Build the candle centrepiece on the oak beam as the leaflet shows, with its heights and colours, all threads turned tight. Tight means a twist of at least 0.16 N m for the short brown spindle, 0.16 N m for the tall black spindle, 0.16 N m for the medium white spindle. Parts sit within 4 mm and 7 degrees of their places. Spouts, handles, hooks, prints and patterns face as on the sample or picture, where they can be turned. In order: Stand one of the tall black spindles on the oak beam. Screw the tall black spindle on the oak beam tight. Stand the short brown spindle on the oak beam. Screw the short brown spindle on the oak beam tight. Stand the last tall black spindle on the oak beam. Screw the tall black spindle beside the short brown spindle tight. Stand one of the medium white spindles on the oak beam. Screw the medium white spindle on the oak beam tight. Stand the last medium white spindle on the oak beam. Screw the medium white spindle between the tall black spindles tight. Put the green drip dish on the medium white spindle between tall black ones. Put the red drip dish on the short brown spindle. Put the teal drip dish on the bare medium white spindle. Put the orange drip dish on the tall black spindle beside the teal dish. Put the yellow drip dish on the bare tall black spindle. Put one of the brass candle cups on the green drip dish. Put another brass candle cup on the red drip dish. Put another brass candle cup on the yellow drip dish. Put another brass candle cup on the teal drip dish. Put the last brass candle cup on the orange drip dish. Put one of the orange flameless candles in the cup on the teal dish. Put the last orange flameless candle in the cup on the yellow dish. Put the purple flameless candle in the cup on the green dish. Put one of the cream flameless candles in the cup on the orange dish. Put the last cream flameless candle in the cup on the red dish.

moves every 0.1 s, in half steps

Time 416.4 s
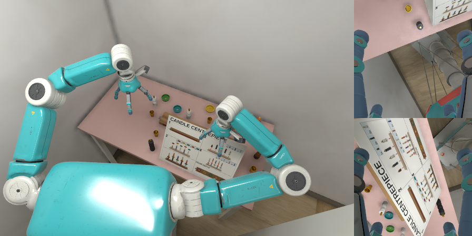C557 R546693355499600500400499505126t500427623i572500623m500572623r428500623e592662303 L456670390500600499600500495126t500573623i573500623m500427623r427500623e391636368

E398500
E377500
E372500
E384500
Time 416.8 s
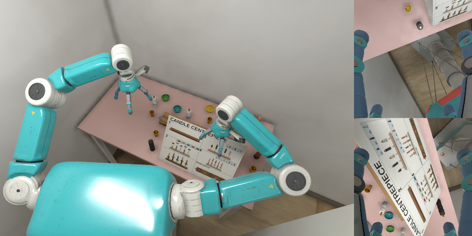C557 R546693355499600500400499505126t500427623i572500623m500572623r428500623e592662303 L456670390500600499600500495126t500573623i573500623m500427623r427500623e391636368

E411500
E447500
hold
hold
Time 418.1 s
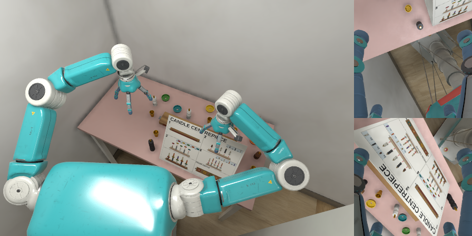C557 R546689357501600498403502526126t500427623i572500623m500572623r428500623e591660307 L456670390500600499600500495126t500573623i573500623m500427623r427500623e391636367

R501482521496534498500e492492528
R500484522496534498500e492492528
R500484522496536498500e491490525
R500484522496536498500e492490523
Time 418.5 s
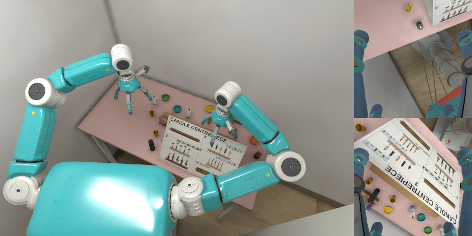C557 R546686362502600494414504550126t500427623i572500623m500572623r428500623e590658313 L456670391500600499600500495126t500573623i573500623m500427623r427500623e391636367

R500486522497534501500e492490520
R500486522497534501500e492492519
R500486522496534500500e490486519
R501486523496534500500e491486518
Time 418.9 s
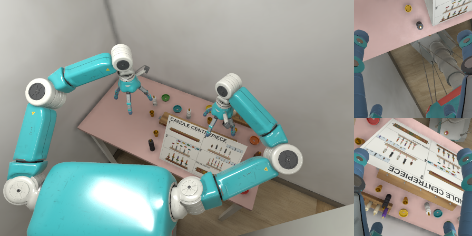C557 R546684368500600491430506571126t500427623i572500623m500572623r428500623e588656317 L456670391500600499600500495126t500573623i573500623m500427623r427500623e391636367

R501486523496534500500e492488516
R501488521496534500500e490486515
R500486522497534501500e491486513
R500486522497534501500e490488515
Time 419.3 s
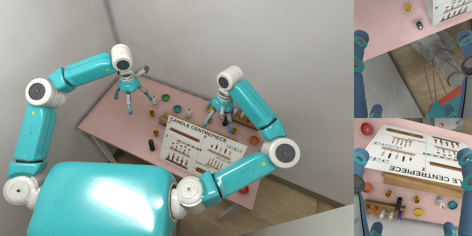C557 R546681373497599488450508586126t500427623i572500623m500572623r428500623e585653321 L456670391500600499600500495126t500573623i573500623m500427623r427500623e391636367

R500486522497534501500e490488515
R501486523496534503500e489484512
R501486523496534503500
R500486522496534503500
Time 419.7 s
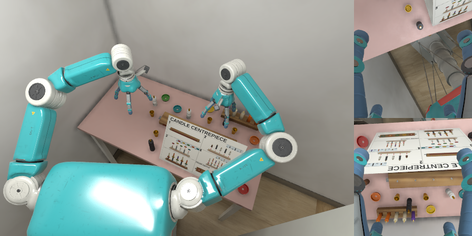C557 R546679378492599487474511596126t500427623i572500623m500572623r428500623e583650324 L456670390500600499600500495126t500573623i573500623m500427623r427500623e391636367

R500486522496534503500
R501488523496534503500
R501488521496534503500
R500488518499528502500
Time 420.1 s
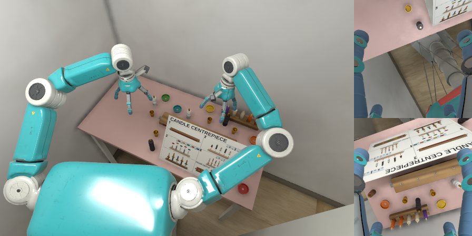C557 R547677384486598486499514599126t500427623i572500623m500572623r428500623e581650328 L456670391500600499600500495126t500573623i573500623m500427623r427500623e391636367

R500490513499522502500
hold
R500496500500504500500
hold
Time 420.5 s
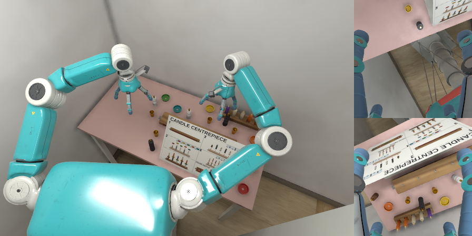C557 R546676385485598487507514599126t500427623i572500623m500572623r428500623e580649329 L457670391500600499600500495126t500573623i573500623m500427623r427500623e391636367

hold
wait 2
R500494496
hold
hold
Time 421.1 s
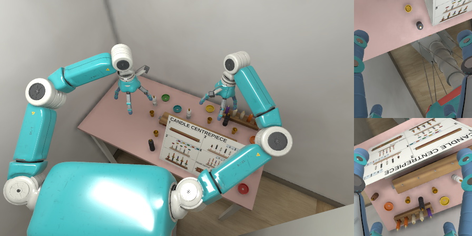C557 R546676385485598487506514599126t500427623i572500623m500572623r428500623e580649329 L456670390500600499600500495126t500573623i573500623m500427623r427500623e391636367

hold
B500500501
B500500510
B501500526
R498498499 L498498499 B502500544
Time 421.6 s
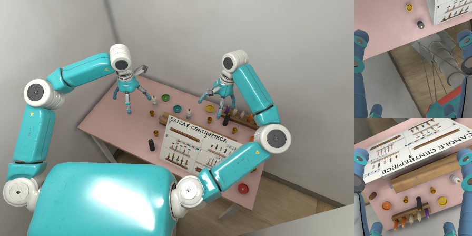C557 R544675388485598487503514599126t500427623i572500623m500572623r428500623e579649333 L454670391500600499600500498126t500573623i573500623m500427623r427500623e389636366

R496498503 B503502555
B503503562
L499498502 B503504563
B503507555
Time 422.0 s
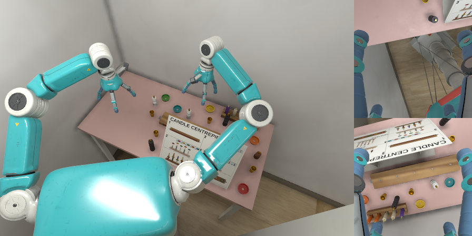C557 R528676404488598485488514598126t500427623i572500623m500572623r428500623e570649358 L439670392500600499599500514126t500573623i573500623m500427623r427500623e377636356

B503509541
B501511522
R503498497
R507496490 L506494491
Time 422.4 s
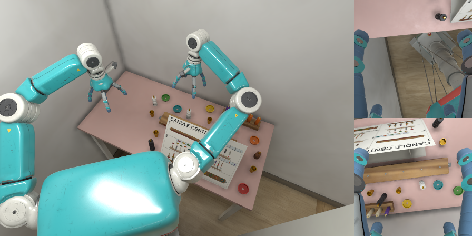C557 R517676413489598483478514597126t500427623i572500623m500572623r428500623e565649368 L429671393500600499597500524126t500573623i573500623m500427623r427500623e373636351

hold
L500498500
hold
hold
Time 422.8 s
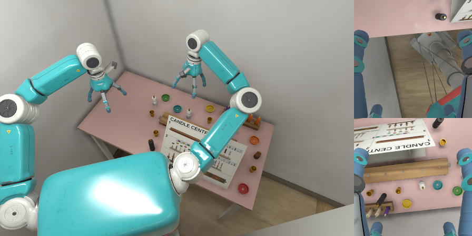C557 R517676413489598483477514596126t500427623i572500623m500572623r428500623e565649369 L429670392500600499597500524126t500573623i573500623m500427623r427500623e373636351

hold
hold
hold
R518510504501492499500t500502500i499500500m500499500r501500500 B500500500
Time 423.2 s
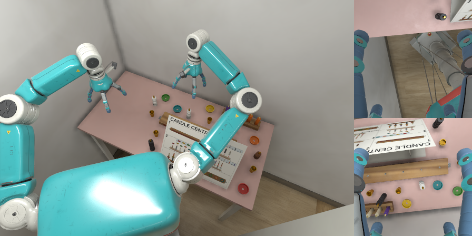C557 R517676413489598483477514596126t500427623i572500623m500572623r428500623e565649369 L429670392500600499597500524126t500573623i573500623m500427623r427500623e373636351

R538526510503482500500t500510500i490500500m500490500r510500500e515500484
R554546511504474499500t500512500i488500500m500488500r512500500e524508479
R562564516506470497500t500511499i489500499m500489499r511500499e527516479
R562574519506468497500t500507499i490500499m500490499r510500499
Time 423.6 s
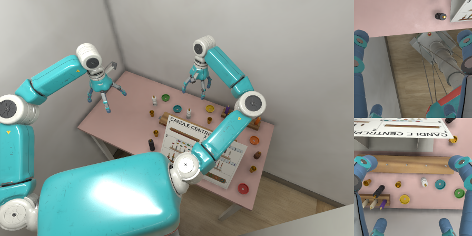C557 R527686415494599485461512591108t500439623i561500624m500561624r439500624e570651365 L429670392500600499597500524126t500573623i573500623m500427623r427500623e373636351

R564576518506466500500t500506500i489500500m500489500r511500500
R562576516506466500500t500505500i488500500m500488500r512500500
R564578515507466499500t500505500i488500500m500488500r512500500
R562578516507468499500t500506500i488500500m500488500r512500500
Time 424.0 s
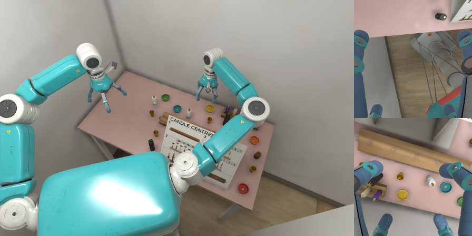C557 R541703420498599487439509579088t500446623i548500623m500548623r452500623e575656361 L429670392500600499597500524126t500573623i573500623m500427623r427500623e373636351

R562576516507468499500t500508500i488500500m500488500r512500500
R561576518507466499500t500509500i495500500m500495500r505500500
R561576518507466501500t500509500i495500500m500495500r505500500
R562576516507466501500t500510500i497500500m500497500r503500500
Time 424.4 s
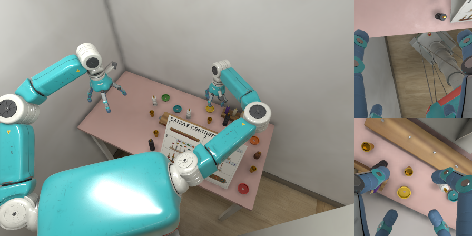C557 R555721424501600492421506562069t500456623i539500623m500539623r461500623e578661359 L429670392500600499597500524126t500573623i573500623m500427623r427500623e373636351

R562576516507466501500t500503500i492500499m500492499r508500499
R562576516506466500500t500513498i478500494m500478494r522500494
R562576516507468501500t500502500i497500500m500497500r503500500
R564576518507468501500t500502500i505500501m500505501r495500501
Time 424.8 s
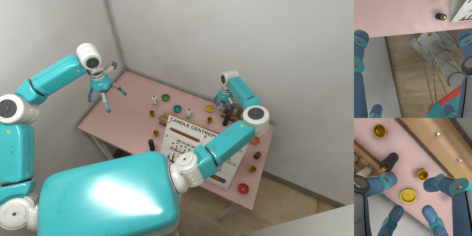C557 R569738428501600496409503540045t500467622i525500621m500525621r475500621e579668359 L429670392500600499597500524126t500573623i573500623m500427623r427500623e373636351

R561574518506468503500
R551564514504472501500
R538548510504478501500
R523524505503486500500
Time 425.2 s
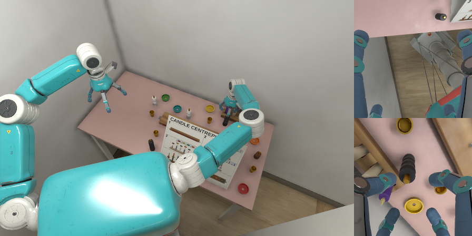C557 R580753431500600499402500521057t500465623i535500623m500535623r465500623e577676362 L429670392500600499597500524126t500573623i573500623m500427623r427500623e373636351

Ri501500500m500501500r499500500
hold
R499496499
hold
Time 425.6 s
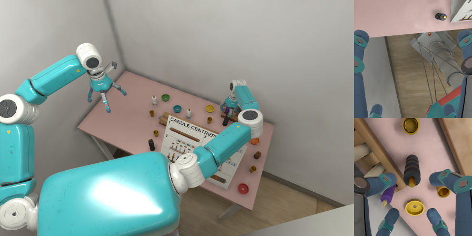C557 R581754431500600500402500518058t500465623i535500623m500535623r465500623e577677362 L429670392500600499597500524126t500573623i573500623m500427623r427500623e373636351

hold
R503520497t500504500i495500500m500495500r505500500
R504542496501502501500
R504556496t500504500
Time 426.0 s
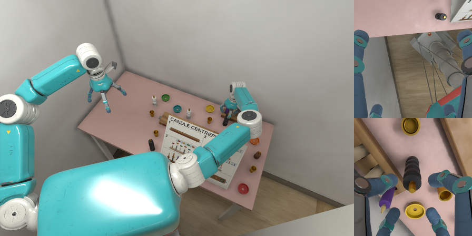C557 R581758431500600500402500519052t500467623i532500623m500532623r468500623e577679363 L429670392500600499597500524126t500573623i573500623m500427623r427500623e373636351

R504558499t500504500i495500500m500495500r505500500
R501548499t500504500i496500500m500495500r505500500e487522513
R501532499t500504500i495500500e490514510
R501514499t500504500i495500500m500495500r505500500
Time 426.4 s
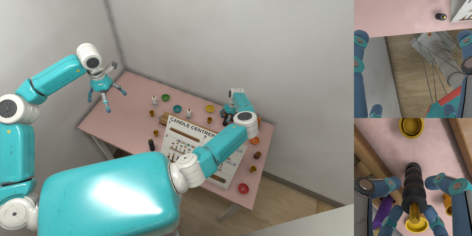C557 R582769431500600500402500519042t500472623i528500623m500527623r473500623e575684365 L429670392500600499597500524126t500573623i573500623m500427623r427500623e373636351

Rt500504500i496500500m500496500r505500500
Rt500504500i495500500m500495500
Rt500504500i495500500m500495500r505500500
Rt500504500i495500500m500495500r505500500
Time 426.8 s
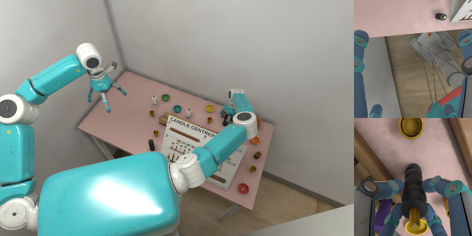C557 R582770431500600500402500519032t500477623i522500623m500522623r477500623e574685365 L429670392500600499597500524126t500573623i573500623m500427623r427500623e373636351

Rt500504500i495500500m500495500r505500500
Rt500504500i495500500m500495500r505500500
Rt500501500i498500499m500498499r502500499
Rt500507497i487500494m500488494r513500494
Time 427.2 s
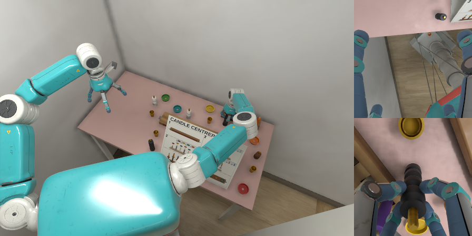C557 R582770430500600500402500519027t500479623i520500624m500520624r480500624e574685365 L429670392500600499597500524126t500573623i573500623m500427623r427500623e373636351

Rt500515492i477500487m500477487r523500487
R497494497500498500500t500519489i471500482m500472483r528500482
R491474492500492500500i472500483
R484450482500486500500i473500483m500474484r527500483
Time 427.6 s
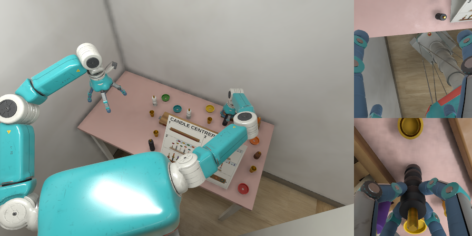C557 R582769430500600500402500518024t500481622i519500623m500518622r482500622e575683364 L429670392500600499597500524126t500573623i573500623m500427623r427500623e373636351

R464440462500478500500
R447440445500470500500
R437444438500466500500
R434448436500466500500
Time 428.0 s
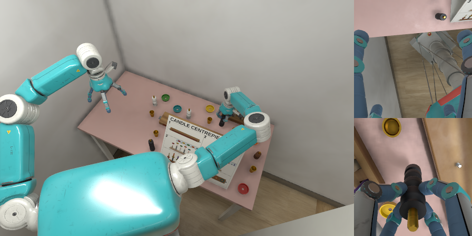C557 R573757422500600500400500499024t500481622i519500623m500518622r482500622e582671355 L429670392500600499597500524126t500573623i573500623m500427623r427500623e373636351

R433448434500466500500
R434450436500466500500
R444458445499472501500
R457466458499478501500
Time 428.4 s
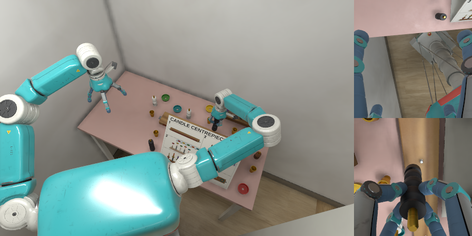C557 R557746407500600501404500473024t500481622i519500623m500518622r482500622e585662346 L429670392500600499597500524126t500573623i573500623m500427623r427500623e373636351

R476480476499486501500
R493492490
hold
hold
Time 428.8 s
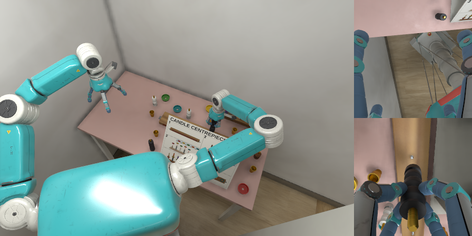C557 R554743404499600500406500467024t500481622i519500623m500518622r482500622e585661344 L429670392500600499597500524126t500573623i573500623m500427623r427500623e373636351

R508526497
R517552497
R514562497
R507558499
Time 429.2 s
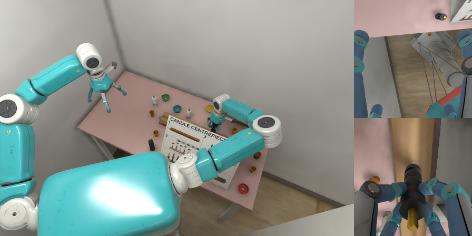C557 R557753404499600500406499467024t500481622i519500623m500518622r482500622e585664346 L429670392500600499597500524126t500573623i573500623m500427623r427500623e373636351

R501542499
R501526499
R501518499
R501516499
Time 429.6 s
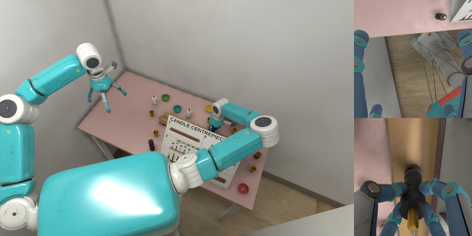C557 R557760404499600500406499467024t500481622i519500623m500518622r482500622e585668348 L429670392500600499597500524126t500573623i573500623m500427623r427500623e373636351

R499510499
R500500500501500499500
hold
hold
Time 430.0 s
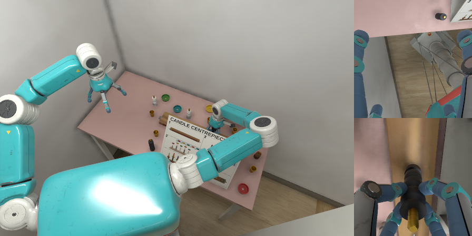C557 R557761404500600500406500467024t500481622i519500622m500518622r482500622e585668349 L429670392500600499597500524126t500573623i573500623m500427623r427500623e373636351

R501500501500528500500
R501500501500558500500
R503500500500582500500e499496501
R503500500500598500500
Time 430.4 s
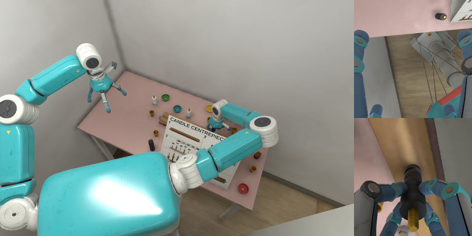C557 R557761404500600500400500503024t500481622i519500622m500518622r482500622e585668349 L429670392500600499597500524126t500573623i573500623m500427623r427500623e373636351

R503500500500606500500
R504500499500608500500
R504500499499606501500
R504502499499606501500
